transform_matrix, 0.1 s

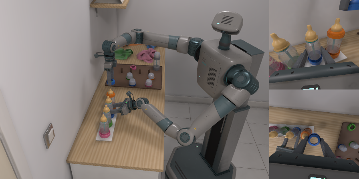R 655 -341 198, 0 0 -100, -50 -87 0, 56. L 715 -215 59, 72 -55 -42, -61 -79 0, 58. Base. Camera 1009 1047 1111, -29 -77 -57, -94 35 1
right matrix: 0.868 -0.497 0.000 0.655 -0.497 -0.868 -0.002 -0.341 0.001 0.002 -1.000 0.198; gripper: 0.056
left matrix: 0.332 -0.612 0.718 0.715 -0.260 -0.791 -0.554 -0.215 0.907 -0.003 -0.422 0.059; gripper: 0.058
base: 0.000 0.000 0.000

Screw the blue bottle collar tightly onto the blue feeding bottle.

right matrix: 0.991 -0.136 0.000 0.685 -0.136 -0.991 -0.001 -0.268 0.000 0.001 -1.000 0.215; gripper: 0.053
left matrix: 0.333 -0.613 0.716 0.715 -0.261 -0.790 -0.555 -0.216 0.906 -0.002 -0.423 0.059; gripper: 0.052
